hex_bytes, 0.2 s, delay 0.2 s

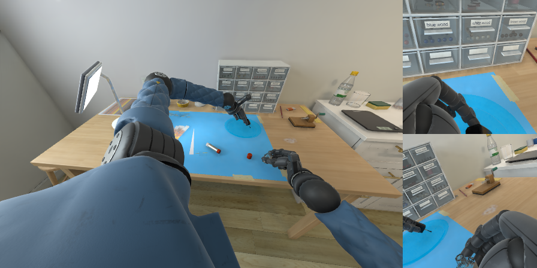R 265 398 354, -46 54 70, 84 0 54, 26, tips 18 25 124, 25 68 125, 6 67 125, -13 42 60. L 248 421 642, 58 80 -15, -9 -13 -99, 7, tips 18 -29 124, 25 -61 125, 6 -44 67, -13 -41 60. Camera 472, 0 62 78, 100 0 0

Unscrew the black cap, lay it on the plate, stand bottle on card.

804803801800800800E348008008008008008008008008008008008007917E582B800800800FFF800800800800800800800800800800800800
